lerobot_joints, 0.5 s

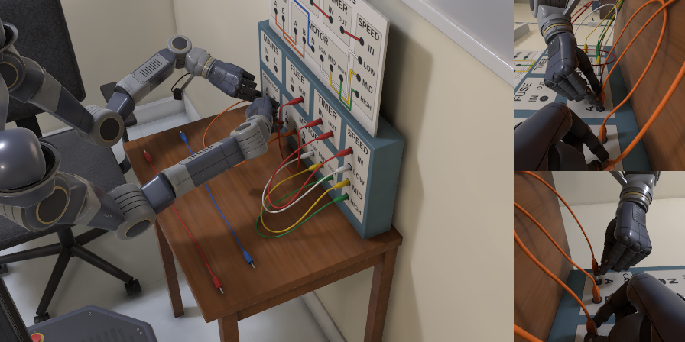R joints -33 44 28 55 39 -50 -115, 673 104 74, 75 21 -63, -5 96 26, 0, tips 17 36 125, 16 58 126, 6 45 62, -10 43 56, -22 42 51. L joints 8 40 23 59 56 -79 -133, 670 222 72, 79 -17 -59, 1 96 -27, 0, tips 3 -45 121, 17 -52 124, 6 -45 62, -10 -43 56, -22 -42 51. Torso joints 527. Base. Camera 137 -1064 1120, 27 67 -69, 91 -41 -3
{"right_j1.pos": -32.8, "right_j2.pos": 43.9, "right_j3.pos": 28.5, "right_j4.pos": 55.5, "right_j5.pos": 38.6, "right_j6.pos": -49.6, "right_j7.pos": -115.1, "right_grip.pos": 0, "right_thumb_x.pos": 17.0, "right_thumb_y.pos": 36.4, "right_thumb_z.pos": 124.6, "right_index_x.pos": 16.3, "right_index_y.pos": 58.3, "right_index_z.pos": 126.3, "right_middle_x.pos": 6.4, "right_middle_y.pos": 44.9, "right_middle_z.pos": 62.2, "right_ring_x.pos": -10.2, "right_ring_y.pos": 43.0, "right_ring_z.pos": 55.8, "right_little_x.pos": -22.3, "right_little_y.pos": 41.8, "right_little_z.pos": 50.5, "left_j1.pos": 7.8, "left_j2.pos": 39.6, "left_j3.pos": 23.3, "left_j4.pos": 59.3, "left_j5.pos": 55.5, "left_j6.pos": -79.4, "left_j7.pos": -132.9, "left_grip.pos": 0, "left_thumb_x.pos": 3.0, "left_thumb_y.pos": -44.6, "left_thumb_z.pos": 120.5, "left_index_x.pos": 16.7, "left_index_y.pos": -51.9, "left_index_z.pos": 124.1, "left_middle_x.pos": 6.4, "left_middle_y.pos": -45.2, "left_middle_z.pos": 62.5, "left_ring_x.pos": -10.3, "left_ring_y.pos": -43.2, "left_ring_z.pos": 56.1, "left_little_x.pos": -22.3, "left_little_y.pos": -42.2, "left_little_z.pos": 50.9, "t1.pos": 527.0, "forward.pos": 0.0, "left.pos": 0.0, "turn_left.pos": 0.0}

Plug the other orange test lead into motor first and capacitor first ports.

{"right_j1.pos": -31.8, "right_j2.pos": 45.2, "right_j3.pos": 28.4, "right_j4.pos": 53.1, "right_j5.pos": 39.0, "right_j6.pos": -49.1, "right_j7.pos": -116.4, "right_grip.pos": 0, "right_thumb_x.pos": 17.2, "right_thumb_y.pos": 57.6, "right_thumb_z.pos": 116.4, "right_index_x.pos": 19.5, "right_index_y.pos": 36.3, "right_index_z.pos": 117.3, "right_middle_x.pos": 6.3, "right_middle_y.pos": 44.8, "right_middle_z.pos": 62.0, "right_ring_x.pos": -10.3, "right_ring_y.pos": 43.2, "right_ring_z.pos": 55.7, "right_little_x.pos": -21.9, "right_little_y.pos": 41.8, "right_little_z.pos": 50.4, "left_j1.pos": 9.3, "left_j2.pos": 42.3, "left_j3.pos": 22.8, "left_j4.pos": 54.4, "left_j5.pos": 56.1, "left_j6.pos": -80.5, "left_j7.pos": -136.7, "left_grip.pos": 0, "left_thumb_x.pos": 14.8, "left_thumb_y.pos": -42.7, "left_thumb_z.pos": 124.2, "left_index_x.pos": 16.1, "left_index_y.pos": -51.5, "left_index_z.pos": 125.1, "left_middle_x.pos": 6.4, "left_middle_y.pos": -43.6, "left_middle_z.pos": 74.4, "left_ring_x.pos": -10.3, "left_ring_y.pos": -40.2, "left_ring_z.pos": 66.1, "left_little_x.pos": -21.3, "left_little_y.pos": -39.2, "left_little_z.pos": 59.9, "t1.pos": 527.0, "forward.pos": 0.2, "left.pos": 0.0, "turn_left.pos": 0.0}
